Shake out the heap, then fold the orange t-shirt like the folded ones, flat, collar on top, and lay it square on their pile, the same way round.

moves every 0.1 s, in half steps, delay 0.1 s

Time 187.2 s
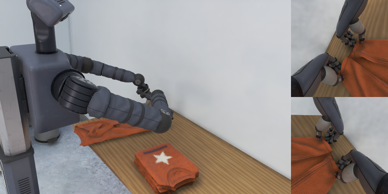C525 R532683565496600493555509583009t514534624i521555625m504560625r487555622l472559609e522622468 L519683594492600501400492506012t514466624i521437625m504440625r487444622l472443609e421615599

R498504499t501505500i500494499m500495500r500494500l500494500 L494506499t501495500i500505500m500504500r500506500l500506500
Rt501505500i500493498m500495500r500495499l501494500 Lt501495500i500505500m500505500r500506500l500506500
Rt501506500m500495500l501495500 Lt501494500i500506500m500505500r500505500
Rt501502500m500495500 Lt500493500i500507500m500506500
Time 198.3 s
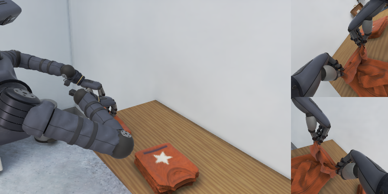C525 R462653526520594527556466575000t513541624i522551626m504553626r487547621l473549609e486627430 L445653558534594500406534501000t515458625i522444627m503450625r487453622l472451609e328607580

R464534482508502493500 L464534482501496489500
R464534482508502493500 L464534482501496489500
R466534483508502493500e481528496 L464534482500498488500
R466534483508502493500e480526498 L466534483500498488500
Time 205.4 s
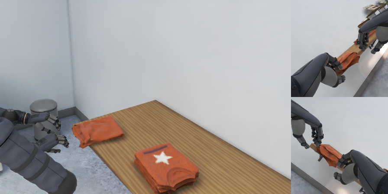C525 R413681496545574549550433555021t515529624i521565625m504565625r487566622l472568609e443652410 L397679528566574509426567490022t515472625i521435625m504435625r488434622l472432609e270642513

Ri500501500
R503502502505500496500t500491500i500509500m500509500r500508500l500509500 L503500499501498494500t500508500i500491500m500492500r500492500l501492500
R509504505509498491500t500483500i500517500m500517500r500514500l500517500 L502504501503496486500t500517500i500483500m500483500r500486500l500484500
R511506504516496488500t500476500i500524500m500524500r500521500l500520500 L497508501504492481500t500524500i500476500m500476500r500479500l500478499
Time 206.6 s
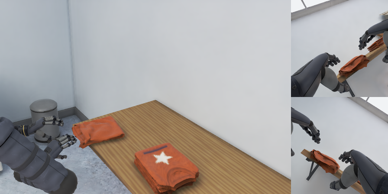C525 R421684501557542571527409533079t515499625i521594626m504594625r488595622l472595607e443652412 L398683530587542526460591488080t515501625i521406626m504405626r488405621l472404607e294661465

R520512509520498484500 L510512508506492476500e540516502
R520512509519498486500e481512505 L513512510509492475500e540516511
R520512509519498486500e474518497 L517514510509492475500e540518518
R522512510520498484500e470520497 L520514509508492477500e541518525
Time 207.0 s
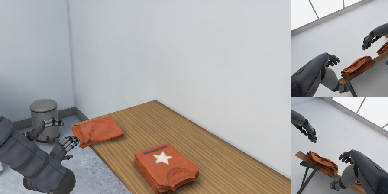C525 R426686503559524577515403519079t515499625i521594626m504594625r488595622l472595607e439654413 L401684532591523533478597492080t515501625i521406626m504405626r488405621l472404607e303664467

R522514510520498484500e469520503 L520512509508492477500e542516528
R518510508516498488500e472514505 L517510510508494482500e536512527
R513506505511498492500e481510505 L512508507505496487500e526510524
R506504501506498497500e489506503 L507504504
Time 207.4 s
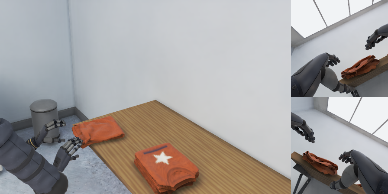C525 R430687505560507580504400506079t515499625i521594626m504594625r488595622l472595607e434657414 L405686534592507539494600497080t515501625i521406626m504405626r488405621l472404607e311667472

R502502501 L502502501
hold
hold
R507498508
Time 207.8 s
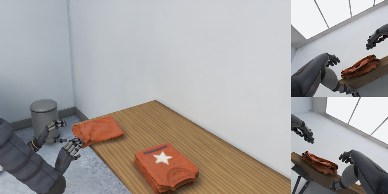C525 R431688505559505581503400504079t515499625i521594626m504594625r488595622l472595607e433658414 L405687534592505540495600498080t515501625i521406626m504405626r488405621l472404607e311667473

R515498515
R519498524
R521500528
R522500531
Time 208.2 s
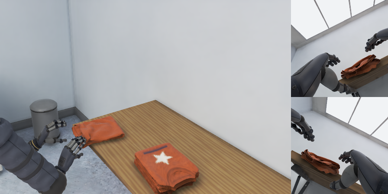C525 R435687510559505580503400504079t515499625i521594626m504594625r488595622l472595607e433657417 L405687534592505539495600498080t515501625i521406626m504405626r488405621l472404607e311667473

R521500528
R517498523
R514498517
R507500508
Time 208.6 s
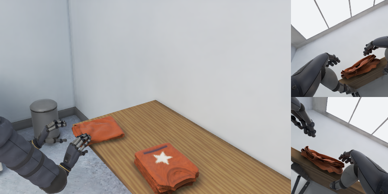C525 R438687515559505581503400504079t515499625i521594626m504594625r488595622l472595607e432656421 L405687534592505539495600498080t515501625i521406626m504405626r488405621l472404607e311667473

hold
R500500500
hold
Rt500504500i500497500m500496500r500496500l500497501
R500498500i500496500m500495500r500495500
R500496500t500504500m500495500r500495500
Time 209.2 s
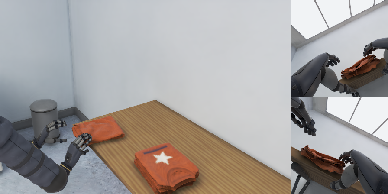C525 R439687515559505580504400504074t515502625i521591626m504591625r488592622l472593608e432656421 L405687534592505539495600498080t515501625i521406626m504405626r488405621l472404607e311667473

R500494500t500504500i500496500m500495500r500495500l500492501
R500494500t500504500i500496500m500495500r500495500l500491501
R500492500t500504500i500496500m500495500r500495500l500492501
R500492500t500504500i500496500m500495500r500495500l500494500
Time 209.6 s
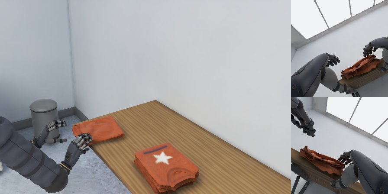C525 R439686515559505580503400504065t515506625i521587626m504585625r488586622l472584609e433656420 L405687534592505539495600498080t515501625i521406626m504405626r488405621l472404607e311667473

R500494500t500504500i500496500m500495500r500495500l500494500
R500496500t500504500i500496500m500495500r500495500l500495500
Rt500504500i500496500m500495500r500495500l500494500
Rt500504500i500495500m500495500r500495500l500494500
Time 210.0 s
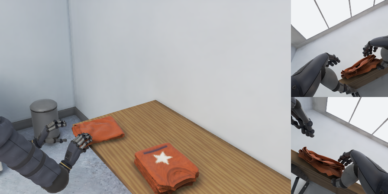C525 R439685515559506580504400504055t515511625i521582626m504579625r488580622l472577609e434656420 L405687534592505539495600498080t515501625i521406626m504405626r488405621l472404607e311667473

Rt500504500i500495500m500495500r500495500l500494500
Rt500505500i500495500m500495500r500495500l500494500
Rt500505500i500495500m500495500r500495500l501495500
Rt500505500i500494500m500495500r500495500l501495500
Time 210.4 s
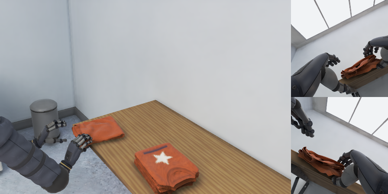C525 R439685515559505580503400504043t515516625i521576626m504573625r488574622l472569609e434656420 L405687534592505539495600498080t515501625i521406626m504405626r488405621l472404607e311667473

Rt500505500i500494500m500495500r500495500l500495500
Rt500505500i500494500m500495500r500495500l500495500
Rt499505500i500494500m500495500r500495500l500495500
Rt499505500i500494500m500494500r500495500l500495500
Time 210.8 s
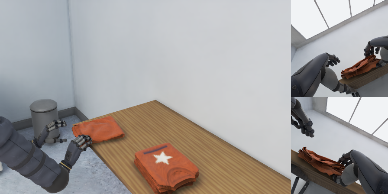C525 R439685515559505580503400504031t515522625i521568626m504567626r488568622l472563609e434656420 L405687534592505539495600498080t515501625i521406626m504405626r488405621l472404607e311667473

Rt500505500i500494500m500494500r500495500l500495500
Rt500506500i500494500m500494500r500495500l500495500
Rt500506500i500494500m500494500r500495500l500495500
Rt500506500i500493500m500494500r500495500l500495500
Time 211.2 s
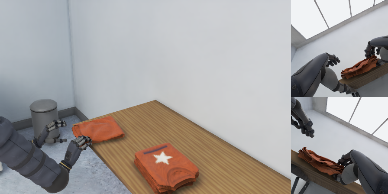C525 R439685515559505580504400504018t515527625i521561626m504560626r488561622l472557609e434656420 L405687534592505539495600498080t515501625i521406626m504405626r488405621l472404607e311667473

Rt500506500i500493500m500494500r500495500l500495500
Rt500507499i500493499m500494499r500495500l500495500
Rt500507499i500493499m500494499r500495500l500495500
Rt500507499i500493499m500494499r500495500
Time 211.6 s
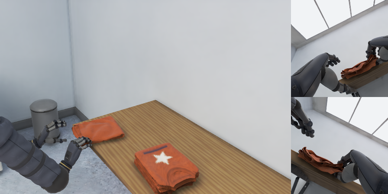C525 R439685515559506580504400504007t515532625i521555626m504554626r488555622l472551609e434656420 L405687534592505539495600498080t515501625i521406626m504405626r488405621l472404607e311667473

Rm500494500r500495500
Rt500502499i500492498m500493499r500495500
Rt501514496i499491497m501495497r500495500
Rt502526491i498485494m501492495
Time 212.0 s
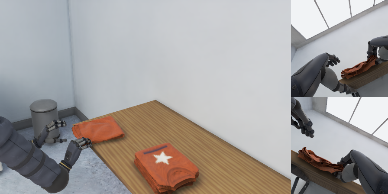C525 R439685515559505580503400504006t515531625i522552626m503551627r488549622l472549609e434656420 L405687534592505539495600498080t515501625i521406626m504405626r488405621l472404607e311667473

Rt504538484i497480491m501490494
hold
Rt504536484
R500500500i497478490m502488493
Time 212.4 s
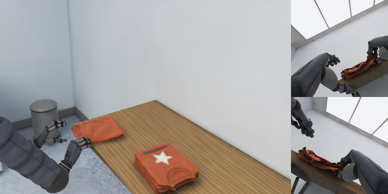C525 R439685515559505580503400504003t515535625i522553627m502552627r488548622l472549609e434656420 L405687534592505539495600498080t515501625i521406626m504405626r488405621l472404607e311667473

Rt504536483m503487493
Rt504534485i497478491m503487494
Rt503531486i498479491m502488494
Rt503532486
R501500498t502528489i499483493m499489495 L501500498
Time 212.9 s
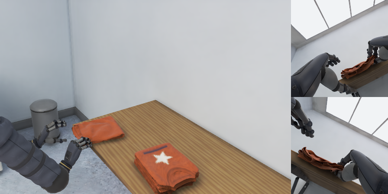C525 R439685515559505580503400504003t515535625i520553626m505553627r488548622l472549609e434656420 L405687534592505539495600498080t515501625i521406626m504405626r488405621l472404607e311667473

R501500494i500482493 L504500497e497500505
R501500489 L506502494e495500509
R501500487t503529488m500489494 L507502492e496500507
R502500485t504530488i503482493m500489494 L508502490e497500505
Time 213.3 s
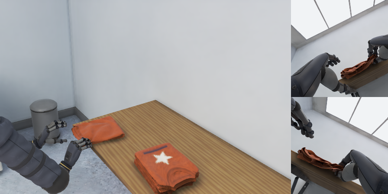C525 R439685513559505580503400504003t514534625i516553626m505552627r488548622l472549609e435655418 L406687533592505540495600498080t515501625i521406626m504405626r488405621l472404607e310667474

R501500482t504531487i503481492 L508500490e496500507
R501498482m501488494 L508500490e496500507
R501498482t503532487m501488494 L508502490e497502505
R502498485t503532486i499480491 L507502492e497502505
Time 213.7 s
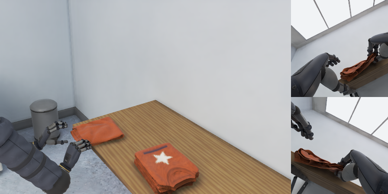C525 R439684509559506580504400504003t515534625i520553626m505552627r488548622l472549609e437655415 L408687531592505540495600498080t515501625i521406626m504405626r488405621l472404607e310667475

R501498489t503533485 L504500493e495500509
R501500494i499479491 L503500495e496500507
Rt504534485m501487493
Ri498478490
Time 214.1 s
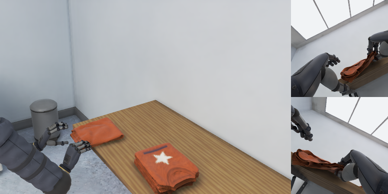C525 R439684508559505580503400504003t515535625i521553627m503552627r488548622l472549609e437655414 L408687530592505540495600498080t515501625i521406626m504405626r488405621l472404607e309667476

Rt504535484
Ri498477490
Rt504536483m502486493
hold
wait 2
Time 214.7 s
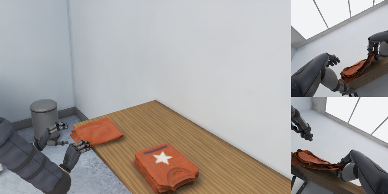C525 R439684508559505580503400504003t516534625i521552626m506553628r488548622l472549609e437655414 L408687530592505539495600498080t515501625i521406626m504405626r488405621l472404607e309667476

Rt504537483
L502500501
L509504505
L520508509e513504521
L530506512e516506534
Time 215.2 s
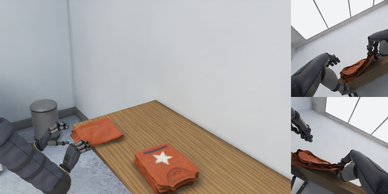C525 R439684508559505580503400504003t516535625i521552626m506553628r488548622l472549609e437655414 L411688531592505539495600498080t515501625i521406626m504405626r488405621l472404607e311668478

L533504518e517506539
L533502518e521504537
L533500518e526504528
L526500515e523504517
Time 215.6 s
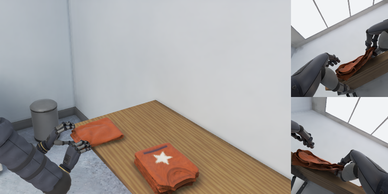C525 R439684508559505580503400504003t516535625i521552626m506553628r488548622l472549609e437655414 L418689535592505539495600498080t515501625i521406626m504405626r488405621l472404607e315669486

L519498511
L509498505
hold
hold
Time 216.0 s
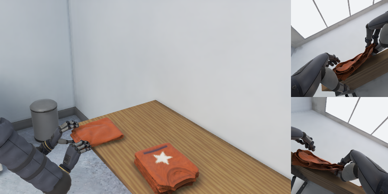C525 R439684508559505580503400504003t516535625i521552626m506553628r488548622l472549609e437655414 L420689536592505539495600498080t515501625i521406626m504405626r488405621l472404607e317669487

hold
Lt500501500r500501500l500501500
Lt500497500i500504500m500505500r500505500l500504502
L500498500l500503501
L500496500i500504500r500506500l500507502
L500494500t500498500i500504500m500505500r500505500l500508501
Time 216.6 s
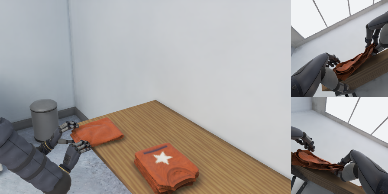C525 R439684508559505580503400504003t516535625i521552626m506553628r488548622l472549609e437655414 L420688536592505539495600498073t515498625i521409626m504410626r488410621l472409608e317669487

L500494500t500498500i500504500m500505500r500505500l500508501
L500494500t500498500i500504500m500505500r500505500l500505500
L500494500t500498500i500504500m500505500r500505500l500505500
L500494500t500498500i500504500m500505500r500505500l500505500
